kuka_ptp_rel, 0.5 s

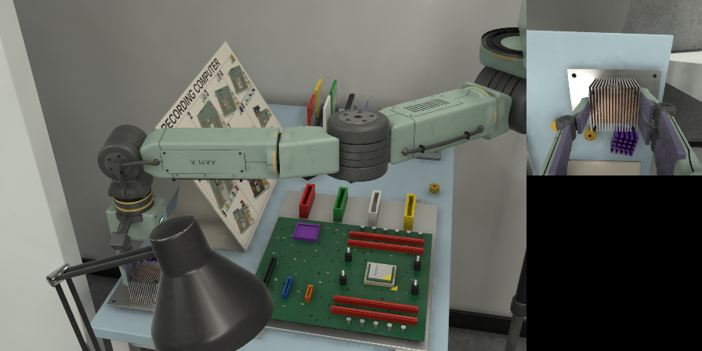R joints -54 95 96 46 82 90 -83, 817 355 57, -1 0 -100, 100 3 -1, 57. Torso joints 613. Base. Camera 359 1136 809, 24 -81 -54, -97 -26 -5

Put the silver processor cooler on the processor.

PTP_REL {A1 -3.41, A2 -2.88, A3 -11.09, A4 6.09, A5 9.18, A6 6.15, A7 -2.84}
GRIP(49.8)
SET_torso({t1 2.2})
